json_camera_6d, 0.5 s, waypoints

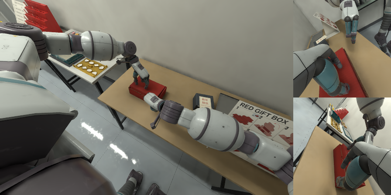R 29 49 701, 4 29 96, -59 -76 26, 16, tips 22 32 152, 23 83 154, 9 54 92. L -39 -92 802, -6 65 76, -86 -42 30, 35, tips 21 -20 153, 22 -96 154, 8 -54 93. Base. Camera 720, 0 -57 -82
{"right": {"position": [0.029, 0.049, 0.701], "rotation": [-0.804, 0.577, -0.142, -0.593, -0.763, 0.258], "gripper": 0.016, "thumb": [0.022, 0.032, 0.152], "index": [0.023, 0.083, 0.154], "middle": [0.009, 0.054, 0.092]}, "left": {"position": [-0.039, -0.092, 0.802], "rotation": [-0.514, 0.634, -0.577, -0.856, -0.424, 0.297], "gripper": 0.035, "thumb": [0.021, -0.020, 0.153], "index": [0.022, -0.096, 0.154], "middle": [0.008, -0.054, 0.093]}, "base": [0.000, 0.000, 0.000]}

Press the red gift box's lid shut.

{"right": {"position": [0.117, 0.066, 0.664], "rotation": [-0.942, 0.328, 0.065, -0.319, -0.940, 0.122], "gripper": 0.007, "thumb": [0.022, 0.037, 0.152], "index": [0.023, 0.078, 0.154], "middle": [0.009, 0.054, 0.092]}, "left": {"position": [-0.042, -0.083, 0.808], "rotation": [-0.516, 0.648, -0.560, -0.855, -0.426, 0.294], "gripper": 0.035, "thumb": [0.021, -0.020, 0.153], "index": [0.021, -0.096, 0.155], "middle": [0.008, -0.054, 0.093]}, "base": [0.000, 0.000, 0.000]}
